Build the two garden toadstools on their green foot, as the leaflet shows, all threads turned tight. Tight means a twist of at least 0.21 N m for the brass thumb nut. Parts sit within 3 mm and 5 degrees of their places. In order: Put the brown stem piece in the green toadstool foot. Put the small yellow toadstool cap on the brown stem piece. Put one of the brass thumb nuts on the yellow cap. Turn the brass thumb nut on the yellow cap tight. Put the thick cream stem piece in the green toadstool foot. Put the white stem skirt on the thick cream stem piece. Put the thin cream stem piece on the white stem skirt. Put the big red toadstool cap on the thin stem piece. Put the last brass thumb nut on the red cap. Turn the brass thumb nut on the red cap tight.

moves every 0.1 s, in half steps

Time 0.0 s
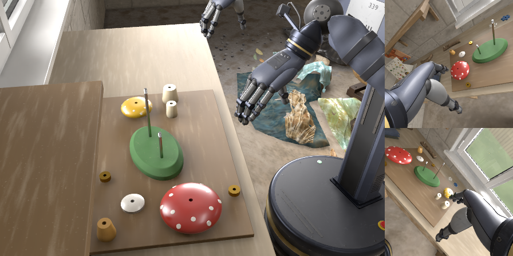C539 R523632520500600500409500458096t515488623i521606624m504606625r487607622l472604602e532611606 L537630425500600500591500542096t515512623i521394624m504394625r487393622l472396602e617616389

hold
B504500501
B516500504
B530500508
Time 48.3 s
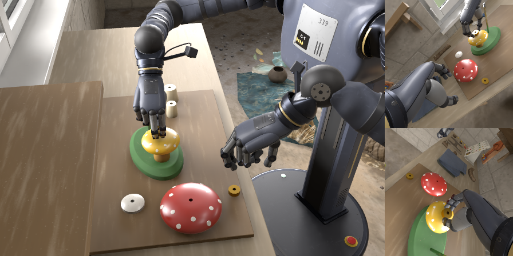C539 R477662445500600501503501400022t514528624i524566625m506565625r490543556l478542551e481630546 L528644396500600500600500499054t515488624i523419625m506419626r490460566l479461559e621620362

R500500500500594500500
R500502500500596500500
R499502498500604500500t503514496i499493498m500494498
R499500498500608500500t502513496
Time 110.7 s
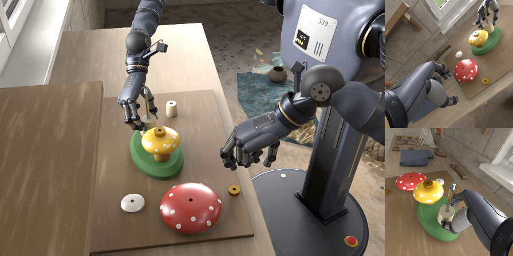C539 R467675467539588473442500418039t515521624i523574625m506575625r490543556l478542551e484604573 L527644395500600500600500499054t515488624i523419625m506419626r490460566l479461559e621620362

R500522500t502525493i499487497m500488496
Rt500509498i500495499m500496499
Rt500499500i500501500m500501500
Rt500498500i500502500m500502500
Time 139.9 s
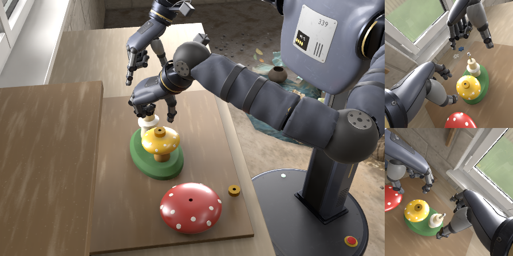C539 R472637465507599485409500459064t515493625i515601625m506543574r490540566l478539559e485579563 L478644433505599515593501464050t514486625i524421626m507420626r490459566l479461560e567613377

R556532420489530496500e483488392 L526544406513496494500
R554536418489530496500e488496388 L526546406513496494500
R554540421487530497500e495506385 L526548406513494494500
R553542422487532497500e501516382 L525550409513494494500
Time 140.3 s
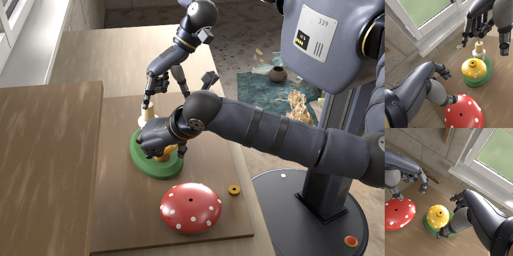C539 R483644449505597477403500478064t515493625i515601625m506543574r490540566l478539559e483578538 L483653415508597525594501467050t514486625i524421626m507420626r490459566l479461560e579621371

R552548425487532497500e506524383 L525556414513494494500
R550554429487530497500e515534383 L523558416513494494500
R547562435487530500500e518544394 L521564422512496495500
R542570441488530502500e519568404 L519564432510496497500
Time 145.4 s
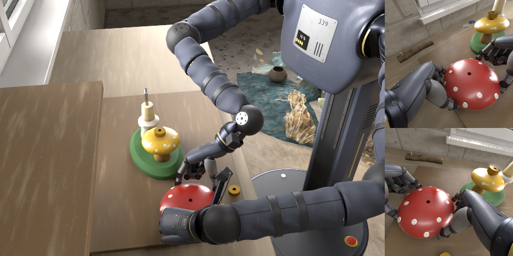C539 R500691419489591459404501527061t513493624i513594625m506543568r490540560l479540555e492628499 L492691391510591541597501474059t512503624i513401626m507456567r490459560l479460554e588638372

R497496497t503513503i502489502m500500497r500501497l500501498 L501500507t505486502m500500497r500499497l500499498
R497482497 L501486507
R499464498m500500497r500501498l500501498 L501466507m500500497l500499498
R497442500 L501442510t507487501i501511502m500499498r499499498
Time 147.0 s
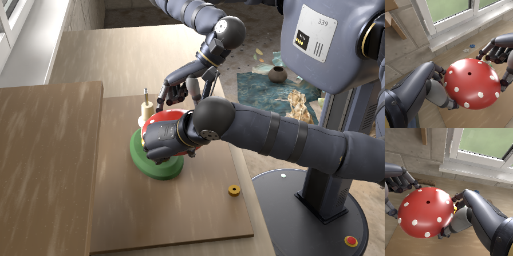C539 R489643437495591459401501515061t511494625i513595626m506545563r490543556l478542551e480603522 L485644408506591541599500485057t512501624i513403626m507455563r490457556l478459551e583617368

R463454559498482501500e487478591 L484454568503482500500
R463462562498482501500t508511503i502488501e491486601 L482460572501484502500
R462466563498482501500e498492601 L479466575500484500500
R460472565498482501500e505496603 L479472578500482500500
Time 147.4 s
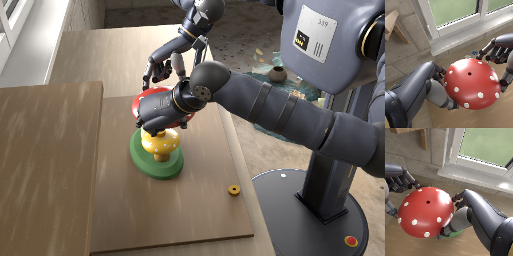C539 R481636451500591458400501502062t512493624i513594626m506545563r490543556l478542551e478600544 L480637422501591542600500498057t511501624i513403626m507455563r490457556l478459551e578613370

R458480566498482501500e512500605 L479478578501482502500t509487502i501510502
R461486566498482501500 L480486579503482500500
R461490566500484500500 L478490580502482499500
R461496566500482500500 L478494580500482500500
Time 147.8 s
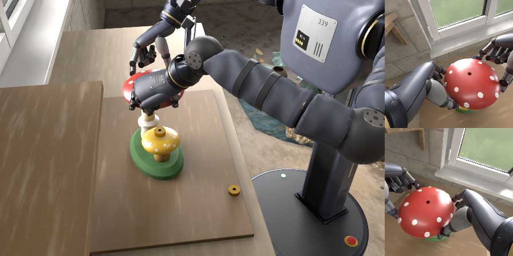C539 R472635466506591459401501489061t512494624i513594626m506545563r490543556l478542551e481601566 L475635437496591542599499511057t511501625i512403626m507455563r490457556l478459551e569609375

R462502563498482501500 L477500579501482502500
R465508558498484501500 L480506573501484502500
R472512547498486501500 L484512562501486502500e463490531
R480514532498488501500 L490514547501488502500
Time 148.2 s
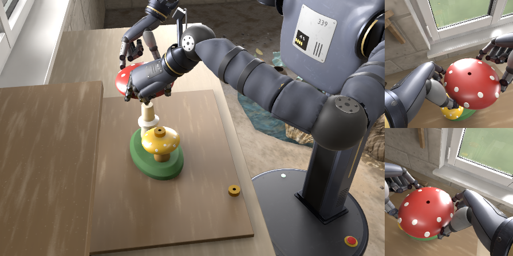C539 R464638479510591459403501478061t512494625i513594626m506545563r490543556l478542551e489605583 L471638450491591541597500522057t511501625i512403626m507455563r490457556l478459551e561608382

R488514517498492501500 L496512532501492502500
R498508504 L500506518t510488501
L501498510
hold
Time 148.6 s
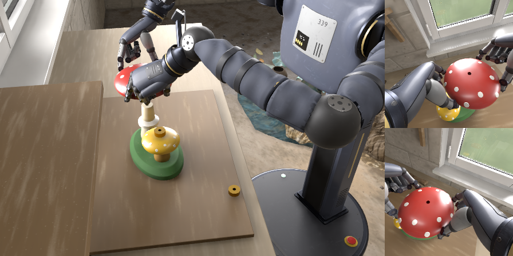C539 R463640481511591459403501475061t512494624i513594626m506545563r490543556l478542551e491606587 L470640452490591540597500525056t512501625i512403626m507455563r490457556l478459551e559608384

hold
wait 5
R506494495 L502494506
R509494492 L505494503
R511498491t508512503i502489501 L507496505
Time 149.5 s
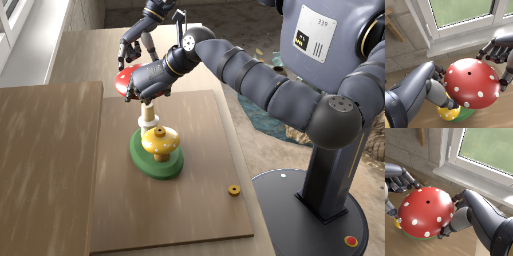C539 R463640481511591459403501475061t512494625i513594626m506545563r490543556l478542551e491606587 L471640452489591540597500525056t512501625i512403626m507455563r490457556l478459551e559608383

R509502492e498494494 L504500505
R506506495 L502504506
R503506495 L501506507
R503508495 L501506510
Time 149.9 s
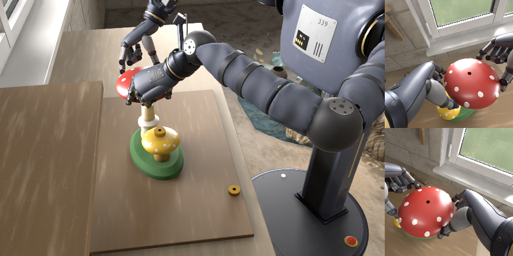C539 R464642480511591459403501475060t512494625i513594625m506545563r490543556l478542551e491606587 L471643452490591540597500525056t512501625i512403626m507455563r490457556l478459551e559610383

R503506495 L501506507
R506504495 L502504509
R506502495 L502500509
hold
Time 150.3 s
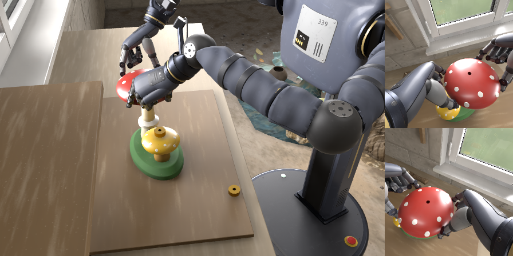C539 R464644481511591459403501475060t512495625i513594625m506545563r490543556l478542551e491607587 L471644452489591540597500525056t512501625i512403626m507455563r490457556l478459551e559611383

hold
R505498493 L501496507
R505512493 L501510507
R505526493 L501528507
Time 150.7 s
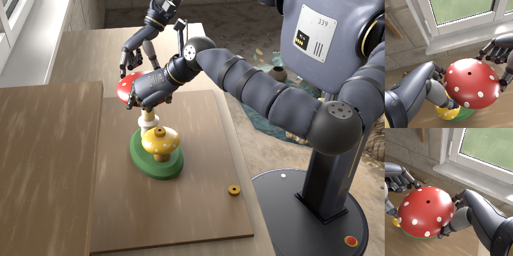C539 R464647480511591460403501475060t512495625i513594625m506545563r490543556l478542551e491607587 L471647452490591540597500525056t512501625i512403626m507455563r490457556l478459551e560612383

R503534495 L502534509
R503534495 L502532509
R506524495 L501524507
R506514495t505508502i502492501 L501514507t507491501i501507501
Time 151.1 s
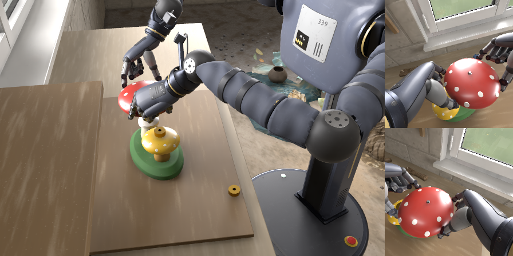C539 R464653481511591460403501475060t512495625i513593625m506545563r490543556l478542551e491610587 L471654452490591540597500525056t512501625i512403626m507455563r490457556l478459551e560616383

R505504496t502502501i501497501 Lt502497501i500502501
R503498497t500499500i500501500 L501496504t500501500i500499500
R501496502t500498499i500502500 L502494499t500502500i500498499
R501496507t501497499i500503500 L505494493t502503500i501497499
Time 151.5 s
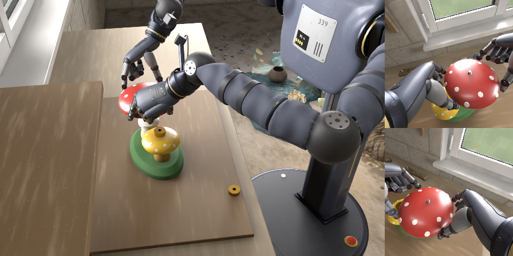C539 R464654481511591459403500475063t512493624i512596625m506545563r490543556l478542551e491610588 L472654452489591541597500525059t511503624i512402625m507455563r490457556l478459551e560617383

R499498511i501503500 L504496489t502504500
R496500514t501500500i501503500m500499504r500499502l500499501 L504500486t502503500i502499500m500501505r500501504l501502502
R496500514t502502501i502502500m500500506r500498506l501498505 L503500487t502502500i502501501m500502507l500502505
R498500510t502502501i502501500m500500506r500499505l500499503 L502500490i502501501m500502507r500503504l500502505
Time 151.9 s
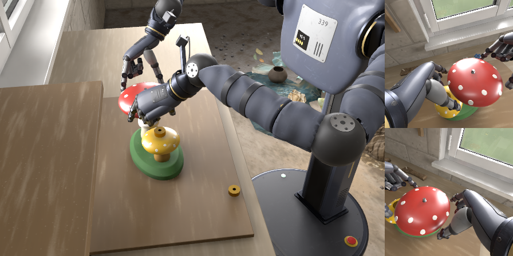C539 R463654484511591459403500475065t513493624i514600625m506545568r490541560l478540554e493610590 L472654449489591541597500525063t514507624i514400625m507457569r490458560l478461555e562617381

Rt502501500m500500506r500499503l501499505 Li501500500m500500506r500501505l500500502
Rm500499505r501498504l501499504 Lt501500500r500501505l501500502
Lr500499503
Rm500499502r500500502 Lm499500501r500500502l501501502
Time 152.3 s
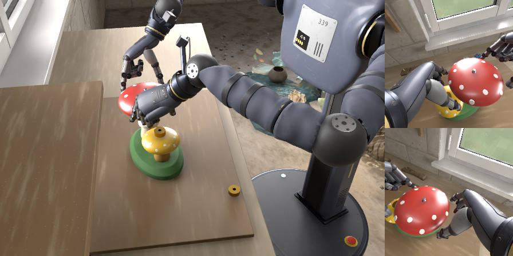C539 R463654484511591459403500475064t514494624i515600625m506544573r491539564l479539558e493610590 L472654449489591541597500525061t515507624i515404626m507456573r490459565l479461557e562617381

R500496503r500500502l500500501 L502496499l500500502
R499476508 L502478493m500500501
R497456513500498500500r500501502 L504458486
R500444513 L504446483l500500501e506468492
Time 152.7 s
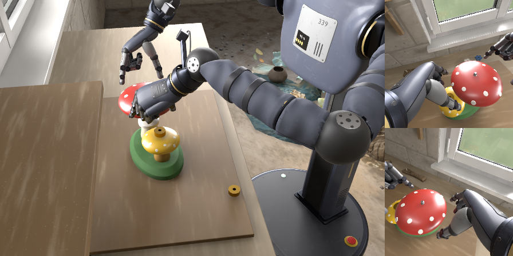C539 R463648486511591459403500474064t514493624i515600625m506543574r490540566l479539559e495609592 L473648447489591541597500525061t515507624i515404626m506457574r490460566l478461559e563615380

R504442505501496502500 L507446481499498498500e508464491
R514454488504488502500 L515456472495498497500e514466486
R527468470506478501500e484490477 L526472463489498496500
R538476452507472502500e475482461 L538474445483498496500
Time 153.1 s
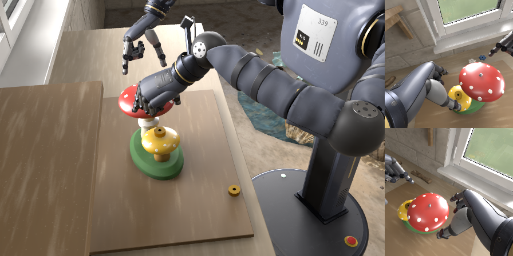C539 R467638482515592463407500463064t514493624i515600625m506543574r490541567l479539559e493605590 L477639440490593535596500526061t515507624i515404626m506457574r490460566l478461560e566607377

R548480442508468504500 L549470433481496495500
R553490438509466505500 L554470427479496494500
R551496439509466505500 L552468428478496492500
R549504441507466505500 L552472428477496491500
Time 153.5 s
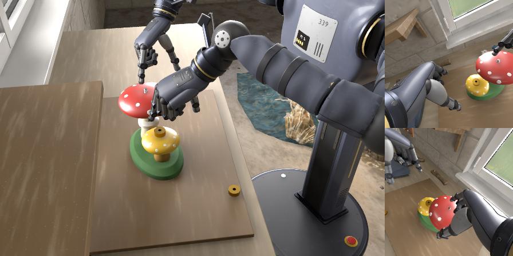C539 R478637469519595474419500441064t514493624i515600625m506543574r490541567l479539559e486603579 L489633423494598520595500530061t515507624i515404626m506457574r490460566l478461560e576601371

R549510441507466505500 L552472428475496492500
R549516441507466505500e476494440 L552478428478496492500e551472481
R551522442505466506500 L549484433481496493500
R551524442504466507500 L537492448485496494500
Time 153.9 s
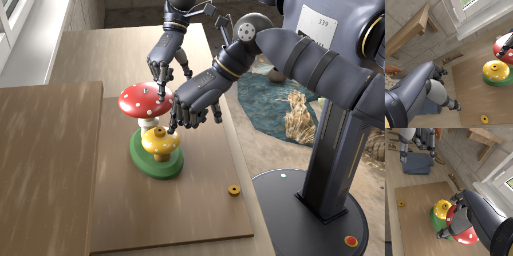C539 R490641457520597484437500422064t514493624i515600625m506543574r490541567l479539559e481602565 L500629408498600504595500533061t515507624i515404626m506457574r490460566l478461560e587596367

R549528443506468508500 L523498465489498496500
R546532446506468508500 L512498483
R545534447504466507500
R546536449502466509500e493510441 L500500500499500498500
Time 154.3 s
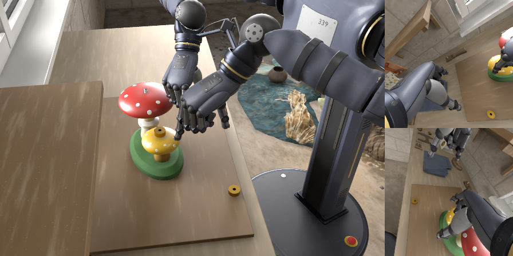C539 R499647446518598492456501410064t514493624i515600625m506543574r490541567l479539559e478604550 L502629404500600501594500533061t515507624i515404626m506457574r490460566l478461560e591595365

R546540449502466509500e496512436
R546542449502466509500e497516437
R544544450502468509500e502516436
R543544451501468510500
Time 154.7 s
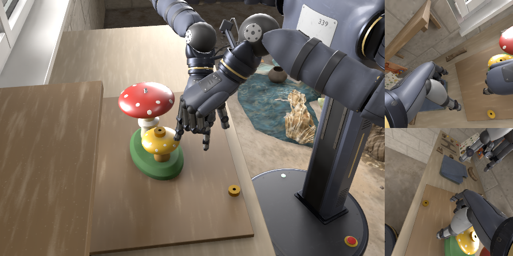C539 R510658434511599499484501401064t514493624i515600625m506543574r490541567l479539559e478607536 L502629404500600500594500533061t515507624i515404626m506457574r490460566l478461560e591595366

R543546454499466508500
R543546454499466508500
R541548455499468508500
R538548458498468510500
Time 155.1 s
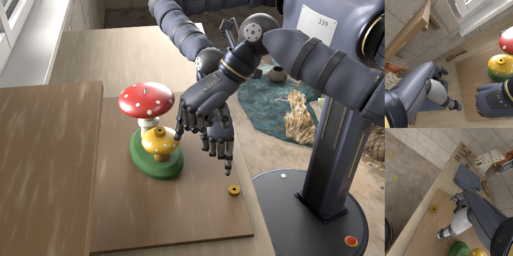C539 R518668424505600501509500400064t514493624i515600625m506543574r490541567l479539559e480613522 L502629404500600500594500533061t515507624i515404626m506457574r490460566l478461560e590595366

R536548462499470508500
R528536471498476507500
R519524482498484504500
R509512492
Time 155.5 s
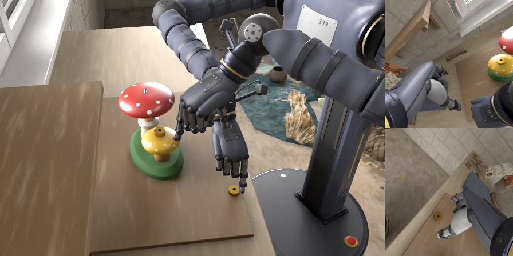C539 R524675418500600501525500403064t514493624i515600625m506543574r490541567l479539559e483617514 L502629404500600500594500533061t515507624i515404626m506457574r490460566l478461560e590595366

R502504499
hold
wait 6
Rt501499500i501501500m500500501
Rt501498500i503502500m499501512
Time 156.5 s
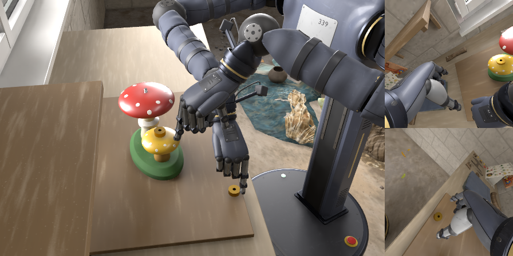C539 R524676418500600500525500403065t515493624i515601625m506543575r490541567l479539559e483618513 L502629404500600500594500533061t515507624i515404626m506457574r490460566l478461560e591595366

Rt500497500i506504500m499510532
Rt500496499i507504499m499539545
Rt500497499i506503499m501559535
Ri503503499m501543516
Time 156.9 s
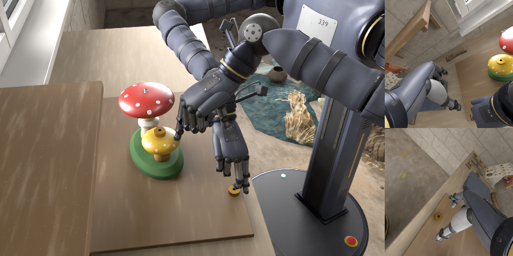C539 R524676418500600500525500403093t515488623i523602625m505591626r490541567l479539559e483618513 L502629404500600500594500533061t515507624i515403626m506457574r490460566l478461560e591595366

Rm501524502
Rm501510500
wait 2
Rm500501499
hold
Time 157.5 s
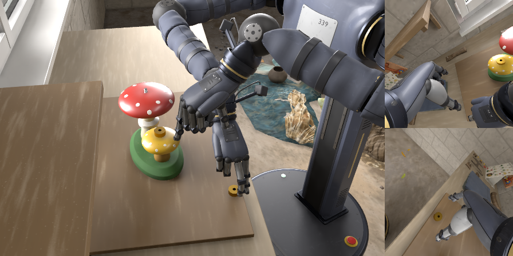C539 R524676418500600500525500403096t515488623i523604625m507606626r490541567l479539559e483618513 L502629404500600500594500533061t515507624i515403626m506457574r490460566l478461560e591595366

R500504500t500510501i500496500m500495499
R500520500t500517501i500489500m500488500e502506499
R500538500t500515501m500487501e503514497
R500546500t500513500i500494498m500487500
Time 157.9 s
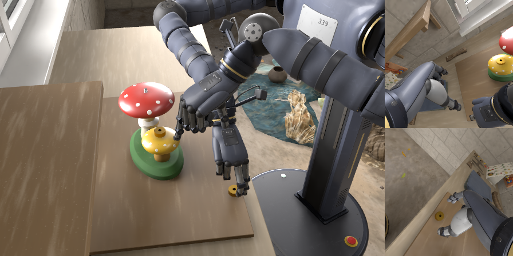C539 R524680418501600500525500403076t515503624i523593626m507595625r490541567l479539559e483619513 L502629404500600500594500533062t515507624i515403626m506457574r490460566l478461560e591595366

R500548500t500514500i500491499m500488500
R500542500t500514500i500487500m500488500
R501534502t500511500i501487500m500488500
R501518502t500502500i500488500m500489500
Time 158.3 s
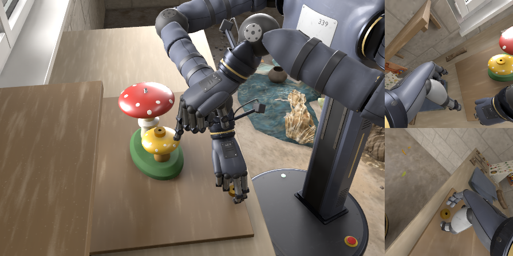C539 R524689418501600500525500403046t515519624i524580625m507580625r490541567l479539559e485625513 L502629404500600500594500533062t515507624i515403626m506457574r490460566l478461560e591595366

R500504500t500501500i500495500m500495500
Rt500498500i500499500m500499500
Rt500507499i500498500m500497499r500500499
Rt500503500i500496500m500495500
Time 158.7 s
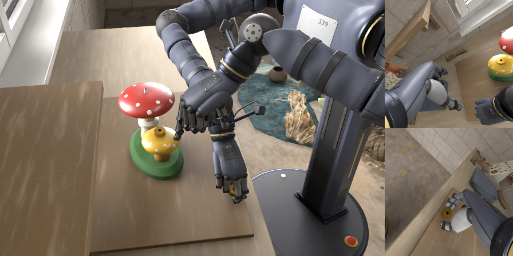C539 R524690418500600500525500403039t515520624i524574625m507574625r490541566l479539559e485625513 L502629404500600500594500533062t515507624i515403626m506457574r490460566l478461560e591595366

Rt500504500i500496500
Rt500503500i500496500m500496500
Rt500504500i500496500m500495500
Rt500504500i500496500
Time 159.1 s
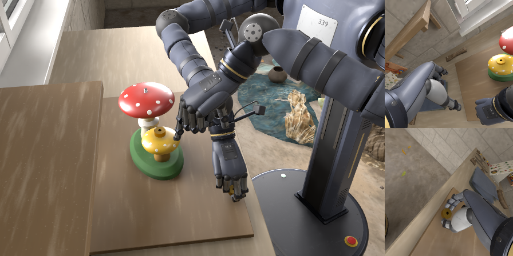C539 R524690418500600500525500403029t515525624i524569625m507568625r490541566l479539559e485625513 L502629404500600500594500533062t515507624i515403626m506457574r490460566l478461560e591595366

Rt500503500i500496500
Rt501510498i499496499m500496498l500500499
Rt502522493i499491497m499490496r500500497l500500497
Rt502527490i498488496m499488495l501500497
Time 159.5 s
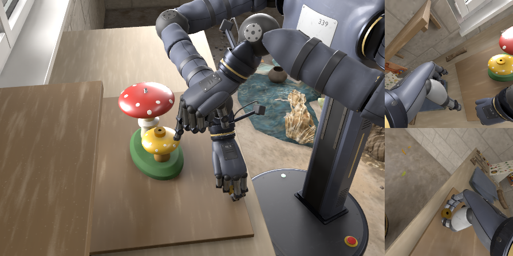C539 R524690418500600500525500403023t516528624i523566625m506565625r490541565l478539558e485625513 L502629404500600500594500533062t515507624i515403626m506457574r490460566l478461560e591595366

R500500500t502523492m499489496r500500497
Ri498487497m500488496r500500497l501501498
Rt501521493l500500498
Rt501519494i499488497m500490496r500500497l500500498
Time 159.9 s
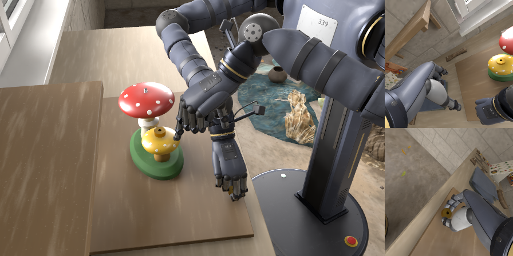C539 R524690418500600500525500403022t516529624i523566625m506565625r490540561l479540555e485625513 L502629404500600500594500533062t515507624i515403626m506457574r490460566l478461560e591595366

Rt500516495i499491497m500492497r500500497l500500498
R500496500500498500500t500511497i499494498m500494498l500501498
R497478503t499509498i499495499m500495499r499501498l500501498
R491458508500494500500t499509498m500496499
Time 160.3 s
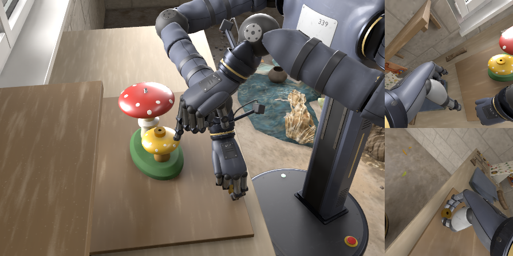C539 R524689418501600500526500403023t516528624i523566625m506565625r491540558l479540553e484624513 L502629404500600500594500533062t515507624i515403626m506457574r490460566l478461560e591595366

R477442519500484500500r500501498l500501499
R463434531500474500500t500509498r500501499l500501499
R452426540500470500500t501508498i500496499
R449424545500468500500m500496498r500501499
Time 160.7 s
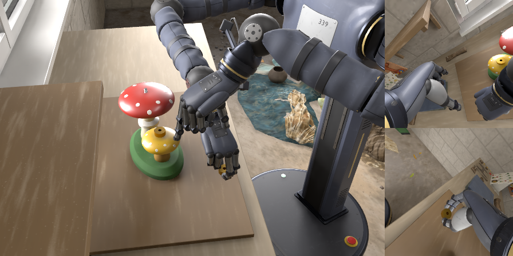C539 R516674424500600500541500409024t515527624i524566626m506565626r490542557l478542551e481616521 L502629404500600500594500533062t515507624i515403626m506457574r490460566l478461560e591595366

R446426548500466500500t501507498
R443428547500466500500t500508498e491476539
R442432549502466499500t500510498i499495499e493476532
R440434550502466499500t501513497i499494498m500494498
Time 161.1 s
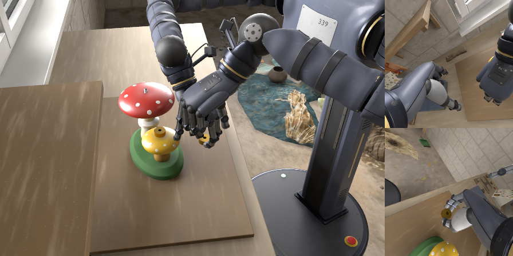C539 R504658435500600500563500423023t515527624i524566626m506565625r490542556l478542551e478611530 L502629404500600500594500533062t515507624i515403626m506457574r490460566l478461560e591596366

R439436551502466499500t501514497i499493498r499501500
R435438554500466500500m500493498
R435446557501466502500
R432452559503466500500t501512497m500494498e499478511
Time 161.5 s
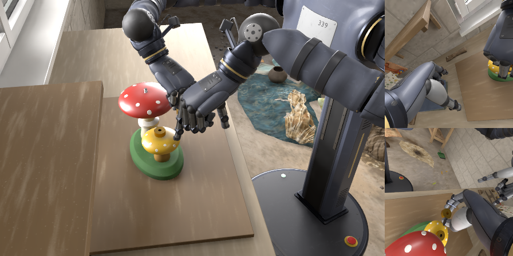C539 R490645447500600499581499441023t515528624i524566625m506565625r490543556l478542551e478608535 L502629404500600500594500533062t515507624i515403626m506457574r490460566l478461560e590596366

R428458560503468500500t501511497i499494498e501476507 Le502494499
R428466560501468502500t501509498i499495499m500495499e500482503
R431480560503468500500t500508498i499496499m500496499e500490497
R437492552503472500500e501492494
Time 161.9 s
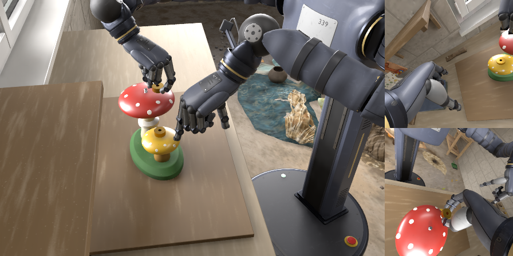C539 R475637460500600499593499463023t515527624i524566625m506565626r489543556l478542551e478605537 L502629404500600500594500533062t515507624i515403626m506457574r490460566l478461560e591595366

R452504540503480500500t500507498e502494499
R468510527501488502500r500500501l500500501e499502496
R485506513501494502500i499496499e500504497
Rt501509498i499495499e500500497
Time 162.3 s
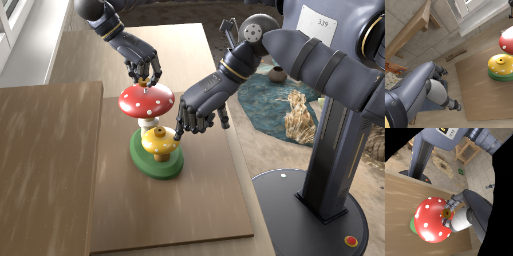C539 R467639466500600500596500473024t515527624i524566625m506565626r490543557l478542552e478605536 L502629404500600500594500533062t515507624i515403626m506457574r490460566l478461560e591595366

Rt501511498i499494499m500495498
Rt501512497m500494497r500500499
Rl501500499
Rt501510498i499495498m500495498
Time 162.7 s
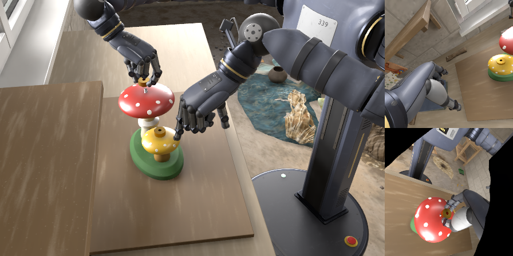C539 R467638466500600500596500473023t515527624i524566626m506565625r490543556l478542552e478604536 L502629404500600500594500533062t515507624i515403626m506457574r490460566l478461560e591595366

Rt500509498m500496499
Rt500508498
Rt500510498
Rt501511497m500495498
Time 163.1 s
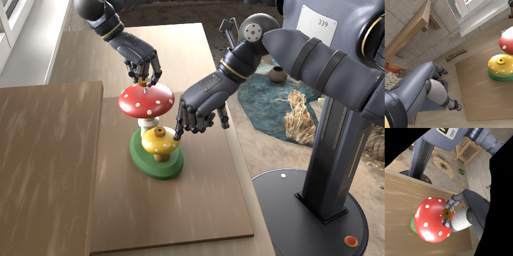C539 R467638466500600500596500473024t515527624i523566625m507565625r490543556l478542551e478604536 L502629404500600500594500533062t515507624i515403626m506457574r490460566l478461560e591595366

hold
hold
R501500502t501512497i499494499m499494498
R503504503498500501500t501514497i499493499
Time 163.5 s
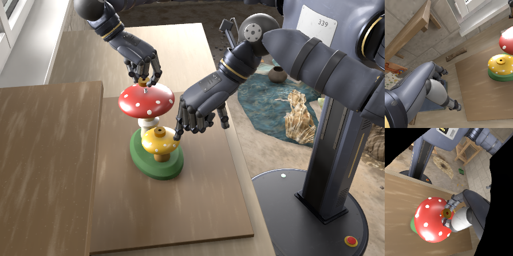C539 R467639466500600500596500473023t515527624i523566625m506565625r490543556l478542551e478604536 L502629404500600500594500533062t515507624i515403626m506457574r490460566l478461560e591595366

R503508503497500503500i499492498m500493497
R503510503
R501510502t500510497i499494498m500495498
R500512500t500509498i500496499m500496499
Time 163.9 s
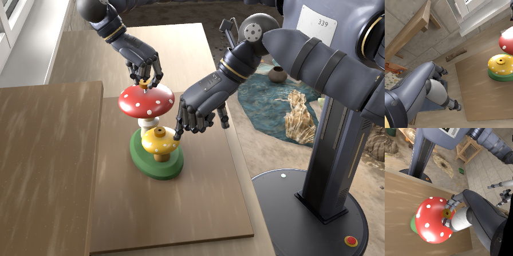C539 R468641466499600499596501473023t515527624i523565625m506564625r490543556l478542551e477606538 L502629404500600500594500533062t515507624i515403626m506457574r490460566l478461560e591595366

R500512500t500508498m500497499
R500510500
hold
Ri499496499
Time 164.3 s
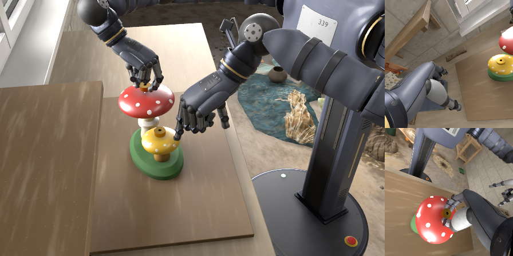C539 R468643466499600499596501473023t515527624i524566625m506565625r490543556l478542551e477607538 L502629404500600500594500533062t515507624i515403626m506457574r490460566l478461560e591595366

hold
hold
R500500500499528498500
R500500500499560498500t501509498i499495499m500495499
R498500501499582498500t501510498e504498583
